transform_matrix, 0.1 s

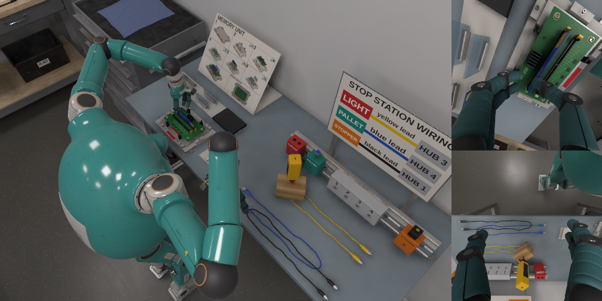R 170 -329 293, 1 0 -100, 0 100 0, 126, tips 0 -75 146, 12 74 147, -12 74 147. L 402 213 90, 7 -1 -100, -92 -38 -7, 19, tips 0 19 145, 12 -17 146, -12 -18 147. Base. Camera -162 -735 1206, 38 46 -80, 73 -68 -4
right matrix: -1.000 0.002 0.007 0.170 0.002 1.000 0.001 -0.329 -0.007 0.001 -1.000 0.293; gripper: 0.126; thumb: 0.000 -0.075 0.146; index: 0.012 0.074 0.147; middle: -0.012 0.074 0.147
left matrix: 0.379 -0.923 0.074 0.402 -0.925 -0.380 -0.009 0.213 0.037 -0.065 -0.997 0.090; gripper: 0.019; thumb: 0.000 0.019 0.145; index: 0.012 -0.017 0.146; middle: -0.012 -0.018 0.147
base: 0.000 0.000 0.000

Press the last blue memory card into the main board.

right matrix: -1.000 0.002 0.006 0.170 0.002 1.000 0.001 -0.329 -0.006 0.001 -1.000 0.292
left matrix: 0.604 -0.794 0.069 0.414 -0.795 -0.606 -0.005 0.232 0.045 -0.052 -0.998 0.089; thumb: 0.000 0.019 0.146
